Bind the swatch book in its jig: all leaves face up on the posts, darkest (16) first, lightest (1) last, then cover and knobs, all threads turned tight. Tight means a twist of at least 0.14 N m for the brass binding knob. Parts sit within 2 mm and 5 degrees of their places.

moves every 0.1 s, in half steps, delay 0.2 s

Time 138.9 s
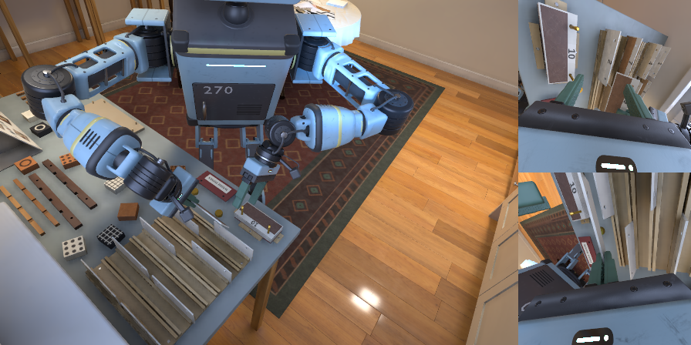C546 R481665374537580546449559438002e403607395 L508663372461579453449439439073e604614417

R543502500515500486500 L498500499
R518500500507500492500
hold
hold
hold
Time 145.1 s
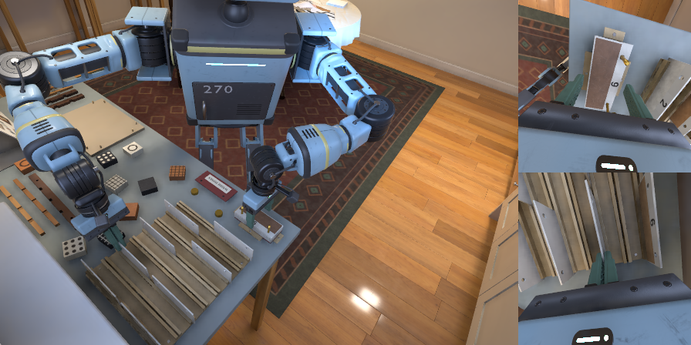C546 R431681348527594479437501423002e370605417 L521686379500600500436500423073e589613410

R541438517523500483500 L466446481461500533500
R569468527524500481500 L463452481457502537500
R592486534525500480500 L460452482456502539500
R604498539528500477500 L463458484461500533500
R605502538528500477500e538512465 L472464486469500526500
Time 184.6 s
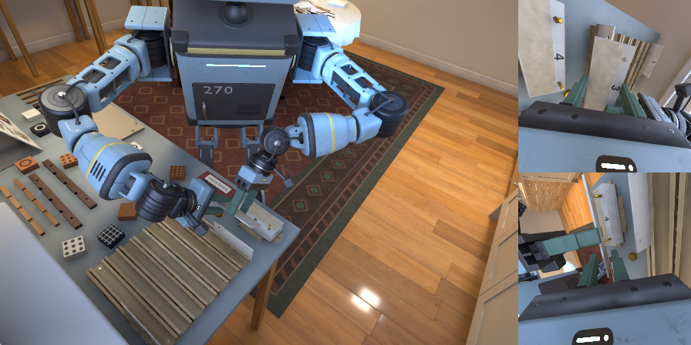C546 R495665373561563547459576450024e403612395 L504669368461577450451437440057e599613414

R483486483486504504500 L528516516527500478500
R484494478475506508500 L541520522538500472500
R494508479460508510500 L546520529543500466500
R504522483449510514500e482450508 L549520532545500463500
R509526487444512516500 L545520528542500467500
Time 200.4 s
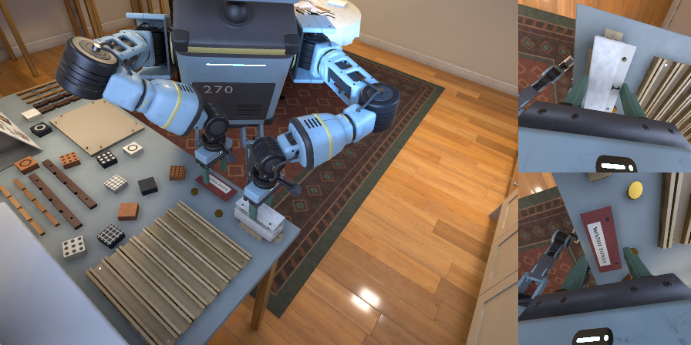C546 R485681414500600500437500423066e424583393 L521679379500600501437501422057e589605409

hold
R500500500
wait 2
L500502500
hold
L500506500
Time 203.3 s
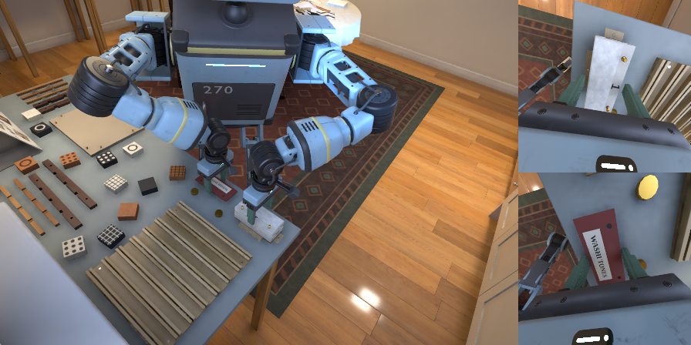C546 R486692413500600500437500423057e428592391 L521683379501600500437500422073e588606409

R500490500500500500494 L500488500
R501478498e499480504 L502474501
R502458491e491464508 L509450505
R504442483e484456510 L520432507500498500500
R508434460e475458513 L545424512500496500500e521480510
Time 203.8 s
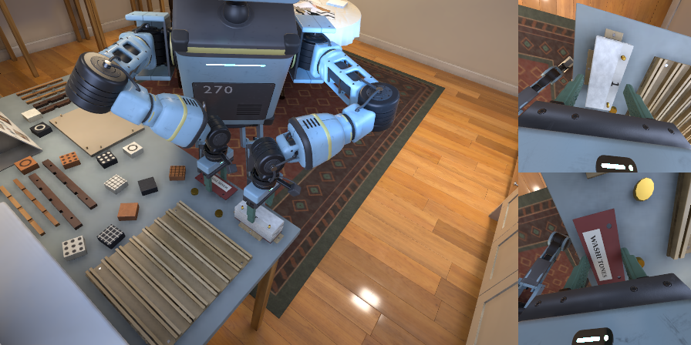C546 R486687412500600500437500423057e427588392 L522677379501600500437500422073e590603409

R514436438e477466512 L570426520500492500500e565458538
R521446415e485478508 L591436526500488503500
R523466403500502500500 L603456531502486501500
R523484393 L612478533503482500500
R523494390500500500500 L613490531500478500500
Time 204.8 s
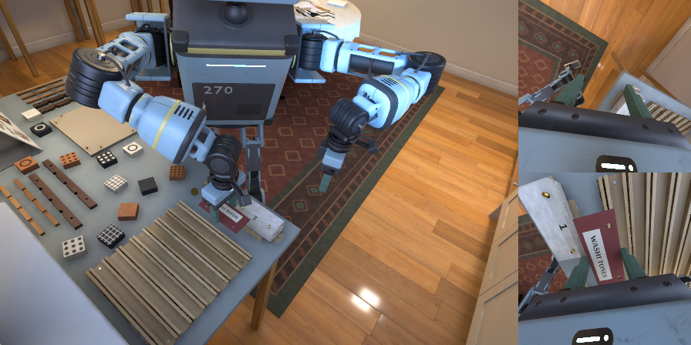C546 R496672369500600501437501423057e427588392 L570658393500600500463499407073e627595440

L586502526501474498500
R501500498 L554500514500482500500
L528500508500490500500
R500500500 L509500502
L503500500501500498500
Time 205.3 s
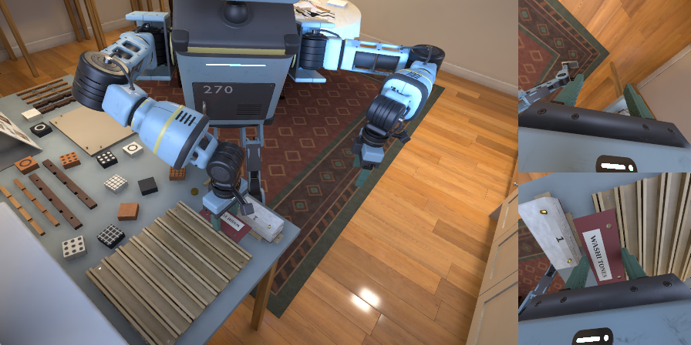C546 R497672365500600500437500423057e430589391 L592658400499600499486499401073e637599462

hold
hold
R509502505
R521504513
R537506521
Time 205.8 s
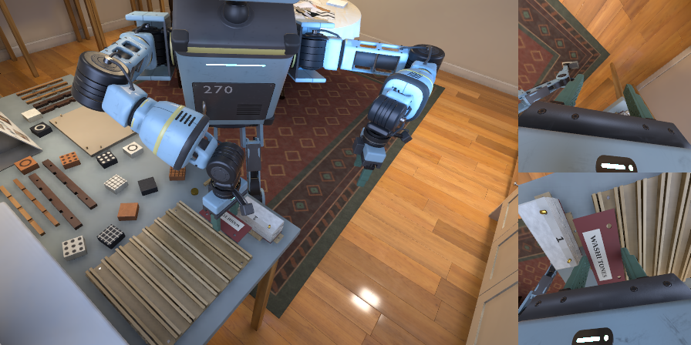C546 R497672365500600500437500423057e430589391 L593658400500600500486500401073e638599462

R550506527
R558508531
R561510534
R559510535
R556510533500498500500
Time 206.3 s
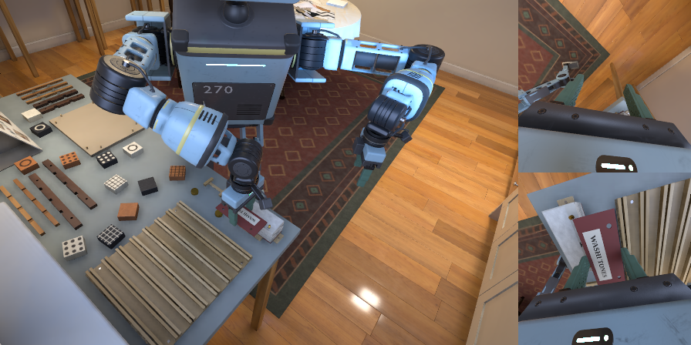C546 R509674372500600501437500423057e439590391 L593658400500600500486500401073e637599462

R543512524
R528514516
R513512509
R504508501
hold
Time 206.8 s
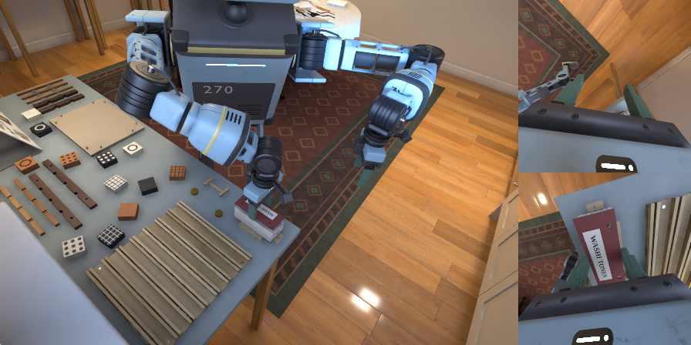C546 R521677379500600501437500422057e450593392 L593658400500600500486500401073e637599462

R500500500502500501500
hold
hold
hold
hold
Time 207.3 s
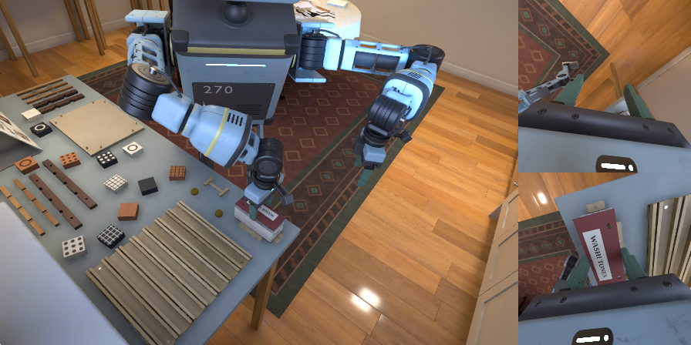C546 R521678378499600501437501422057e451594392 L593658400500600500486500401073e637599462

hold
R500502500
hold
R499506502
R499510502
R499512502
R500512500
R500510500e507500501
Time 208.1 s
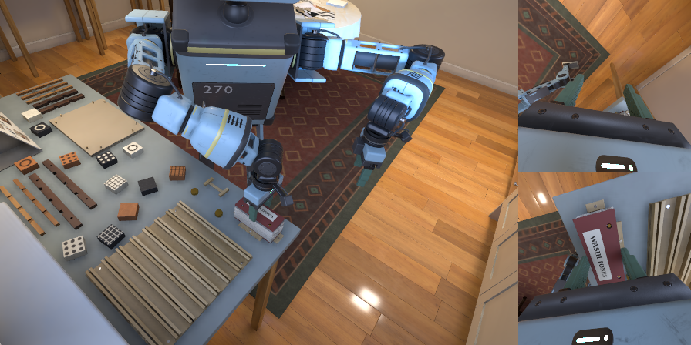C546 R521679379499600501437501422057e451595392 L593658400500600500486500401073e637599462

R500506500
R500502500
R500502500
hold
hold
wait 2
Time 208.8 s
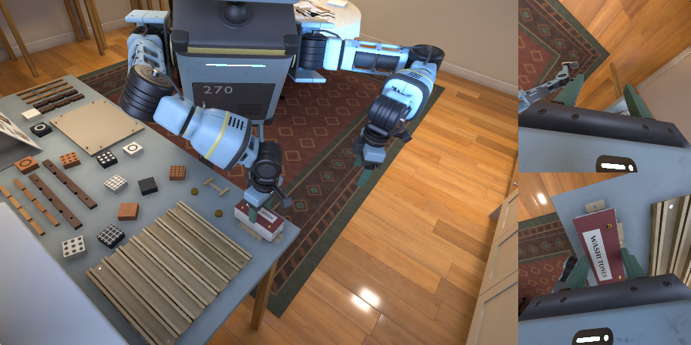C546 R521681379499600501437500422057e452595392 L593658400500600500486500401073e637599462

hold
R500502500500500500516
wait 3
R500494500
R500486500
R494476500500496500500
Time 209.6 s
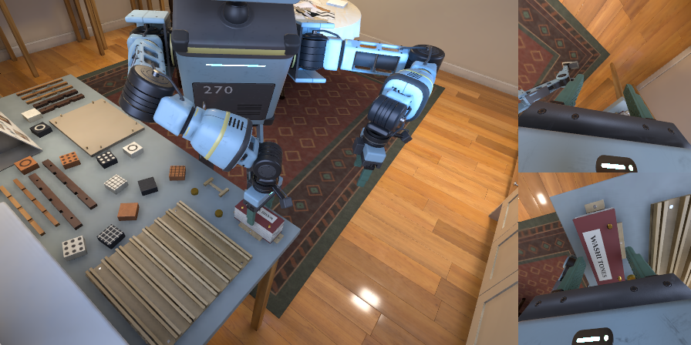C546 R521681379499600501437500422073e452595392 L593658400500600500486500401073e637599462

R485466503500488500500
R462466507500472500500
R433478516500450500500
R409490520501432498500
R395500523501424498500
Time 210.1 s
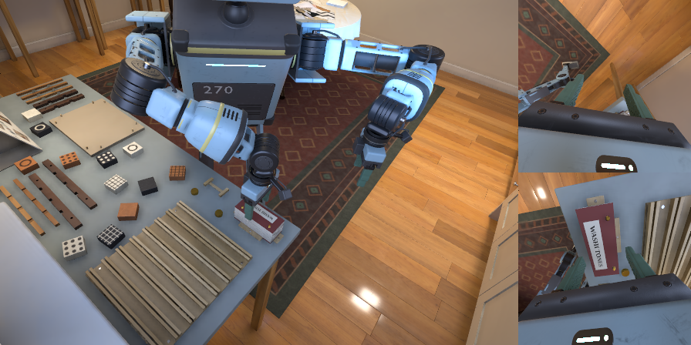C546 R517675379499600501446500416073e447591392 L593658400500600500486500401073e638599462

R400504522500428500462e407488504
R415502519500440500500e418488509
R440500514500458500500e440494509
R467500508500478500500e466500505
R487500502502492501500e490498502
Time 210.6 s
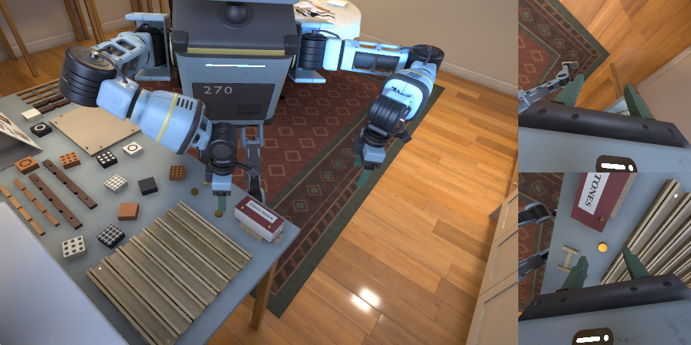C546 R492674385500600500507500400056e422587392 L592658400500600500486500401073e638599462

R497502500502498501500
hold
hold
hold
hold
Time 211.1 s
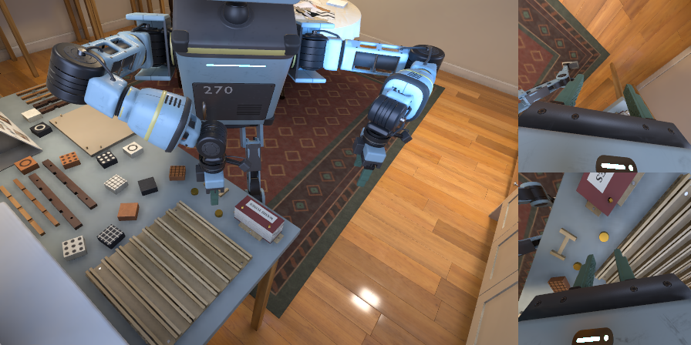C546 R487674386500600500517500401035e417587393 L593658400500600500486500401073e638599462

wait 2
R506500500
R510500501
R514508502
R516518503
R511538502
R506558500
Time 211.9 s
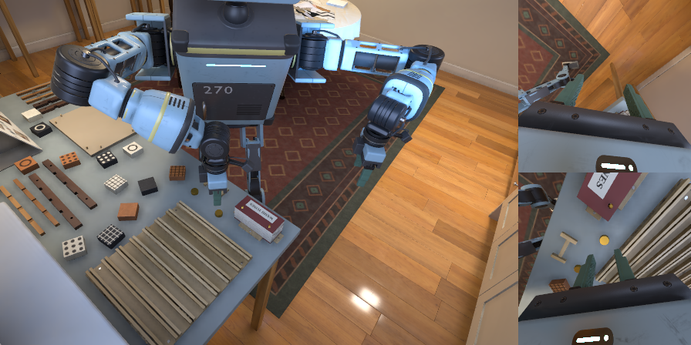C546 R490675386500600500517500401035e419587393 L593658400500600500486500401073e638599462

R500570500
R499566502
R500550500
R500532500
R500514500
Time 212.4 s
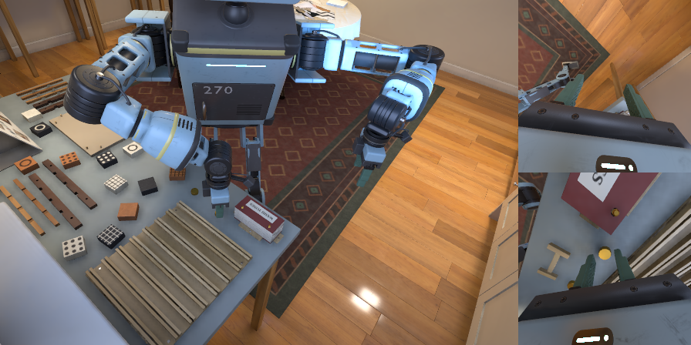C546 R491691387499600500517500401035e424597390 L593658400500600500486500401073e638599462

R500506500500500500478
hold
hold
hold
hold
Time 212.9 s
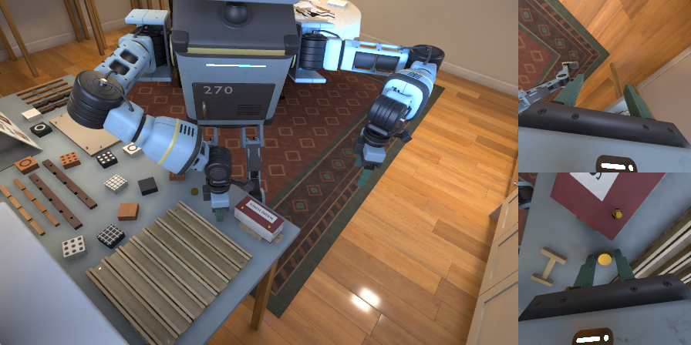C546 R491694386500600500517500401035e425600390 L593658400500600500486500401073e638599462

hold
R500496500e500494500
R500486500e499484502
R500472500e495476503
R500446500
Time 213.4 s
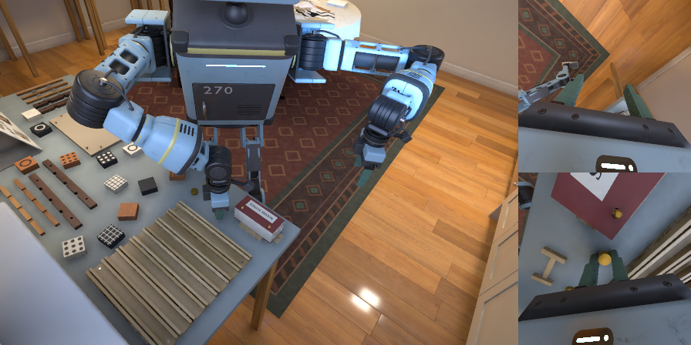C546 R491694386500600500517500401023e425599390 L593658400500600500486500401073e638599462

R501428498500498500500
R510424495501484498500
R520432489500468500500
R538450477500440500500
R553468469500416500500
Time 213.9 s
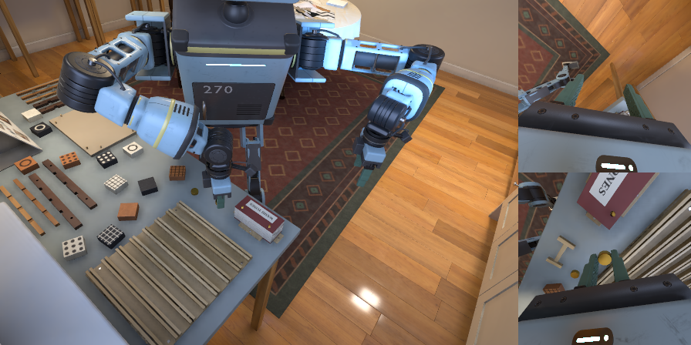C546 R492677386500600500525500403025e422590392 L592658400500600500486500401073e637599462

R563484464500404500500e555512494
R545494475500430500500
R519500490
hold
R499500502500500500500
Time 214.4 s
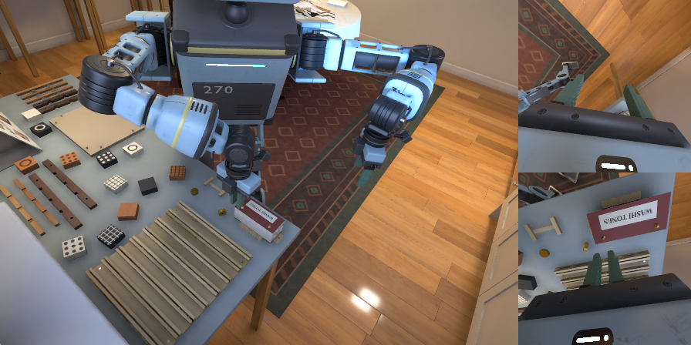C546 R504671379500600500579500439013e432590391 L593658400500600500486500401073e637599462

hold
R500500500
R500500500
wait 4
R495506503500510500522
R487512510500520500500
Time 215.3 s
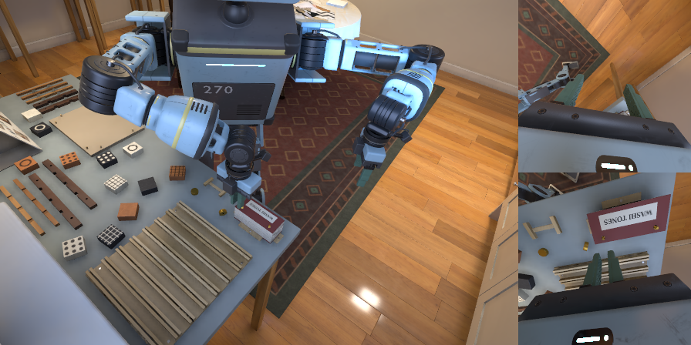C546 R504671379500600500579500439013e432591391 L593658400500600500486500401073e637599462

R476522516500536500500
R467528519500550500500
R465536522500554500500
R469542521500550500500
R477548514500534500500
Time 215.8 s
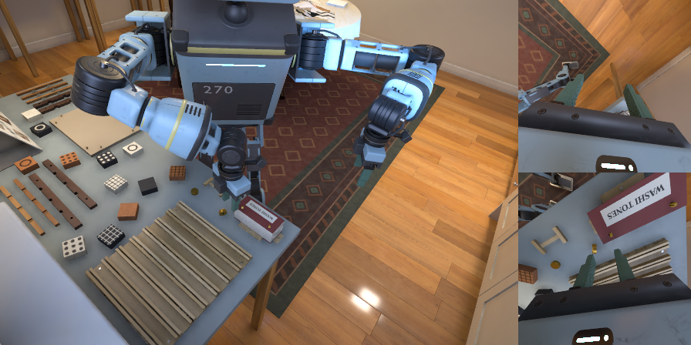C546 R498677383500600500552500415035e427592391 L593658400500600500486500401073e638599462

R488550508500518500500e503520497
R497544500
R501534496500502500500
R502518491
R505506488
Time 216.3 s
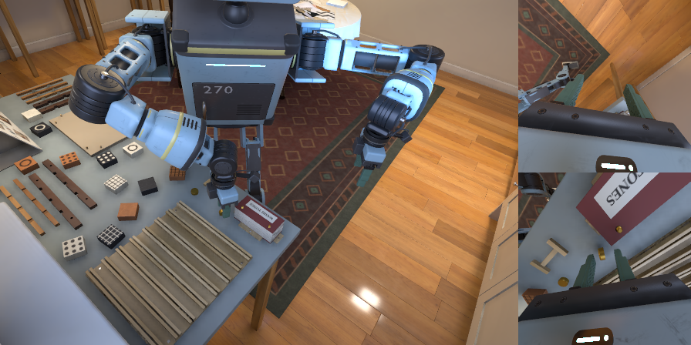C546 R494689385500600500537500407035e426596390 L593658400500600500486500401073e637599462

R506500487
R506498487
R506498487
R505498488
R502498494
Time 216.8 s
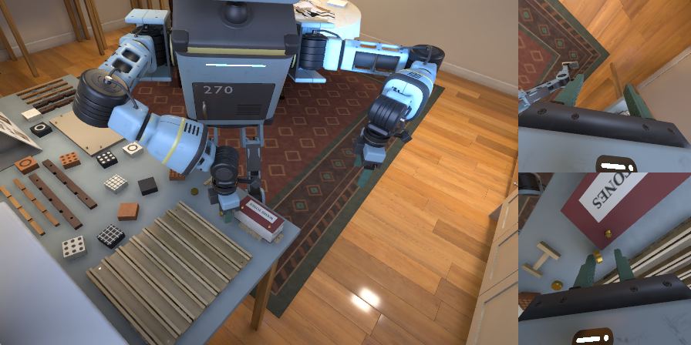C546 R496690382500600500537500407035e428598390 L593658400500600500486500401073e638599462

R501496498
R497492500
R493486502
R486482504
R483482504
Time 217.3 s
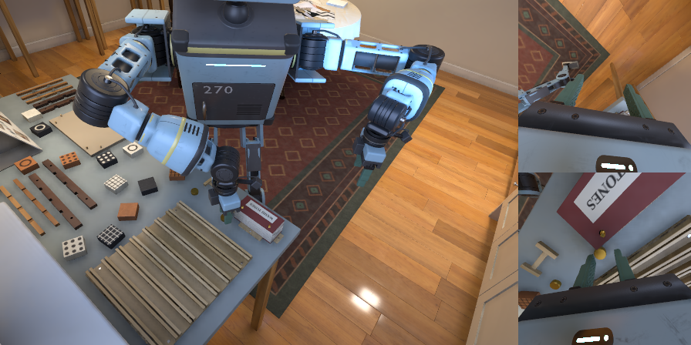C546 R496688381500600500537500407035e428598390 L593658400500600500486500401073e637599462

R485488503
R490494502
hold
hold
hold
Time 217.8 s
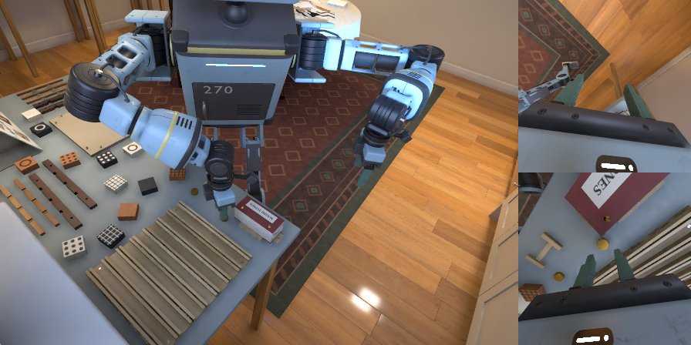C546 R492685381500600500537500407035e424596391 L593658400500600500486500401073e637599462

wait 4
R503500503
R507502504
R512506505
R513512506
R509526505
R503536500
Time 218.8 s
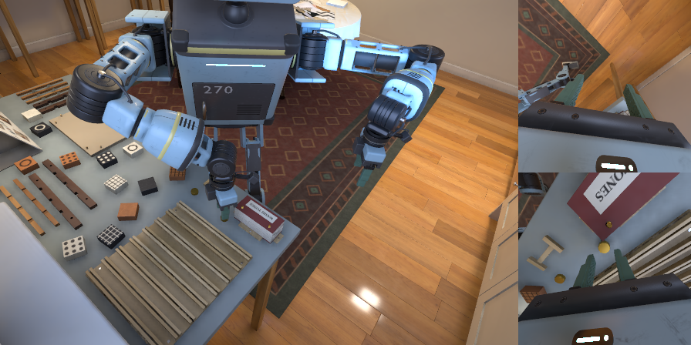C546 R494686382500600500537500407035e425596390 L593658400500600500486500401073e637599462

R500534500
R500524500
R500512500
R500504500500500500478
hold
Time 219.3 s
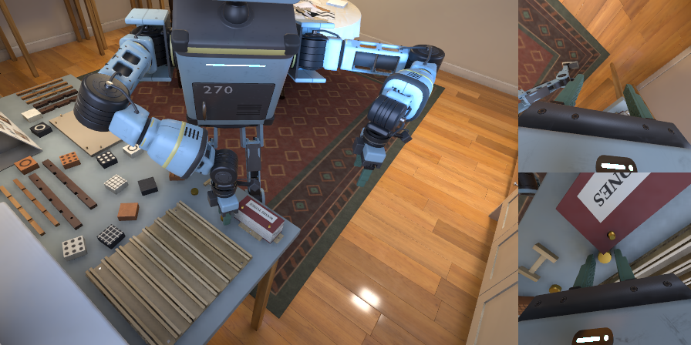C546 R495694383500600500537500407035e428601390 L593658400500600500486500401073e637599462

hold
hold
R500498500
R500488500e504486501
R500472500
R500446500
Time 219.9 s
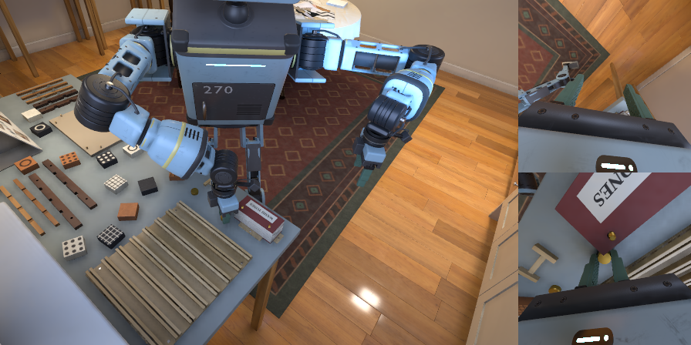C546 R495693383500600500537500407023e428601390 L593658400500600500486500401073e637599462

R501428498500498500500
R510424495500486500500
R519434490502468501500
R535452480502442501500
R552468471500420500500
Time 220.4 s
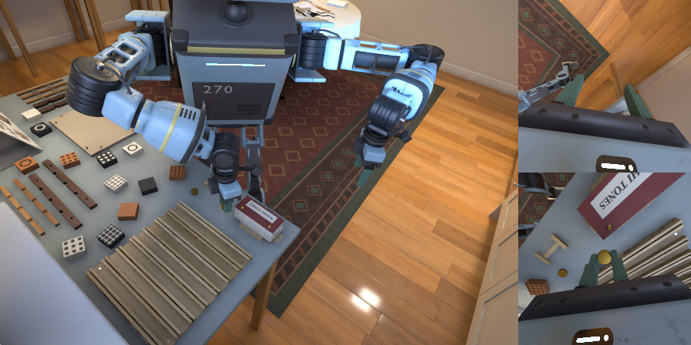C546 R496677382500600500544500410023e426592391 L592658400500600500486500401073e637599462

R563482467500406500500e555512497
R566492467498398499500e562518498
R566498467498398499500e562522501
R565498464500400500500
R564502465500402500500
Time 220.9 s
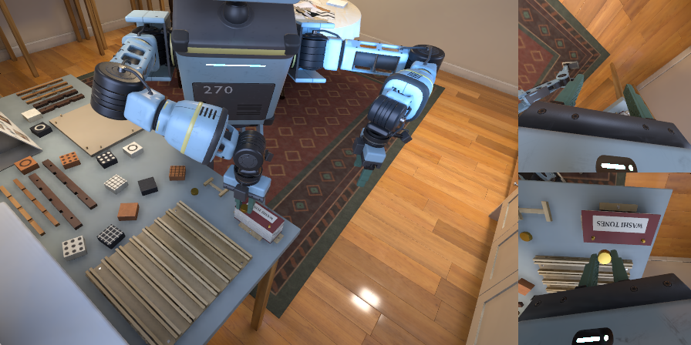C546 R511671374500600500595500470023e437593390 L593658400500600500486500401073e637599462

R564504465500404497500
R557504470498418499500
R545504475500434500500
R527502487500460500500
R511500494498482499500
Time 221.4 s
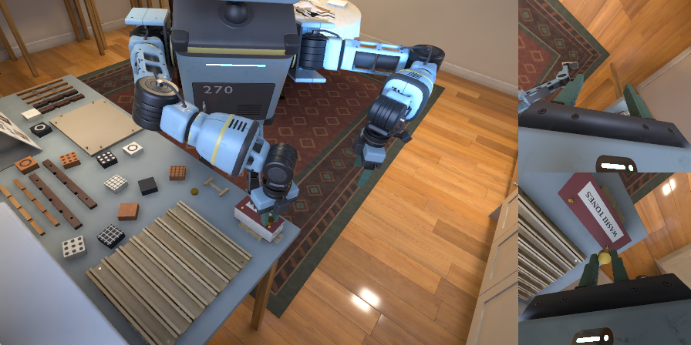C546 R528671365500600500586500551023e456601393 L593658400500600500486500401073e637599462

hold
hold
hold
hold
hold
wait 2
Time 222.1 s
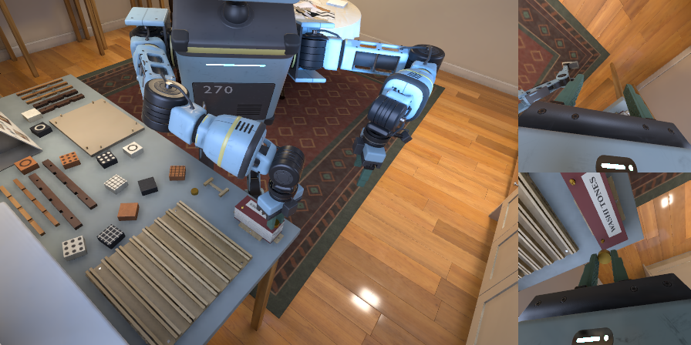C546 R530671364500600500578500562023e460603394 L593658400500600500486500401073e637599462

R496506505
R494512510
R490518515
R488522514
R491524511
R495520506
R499514502
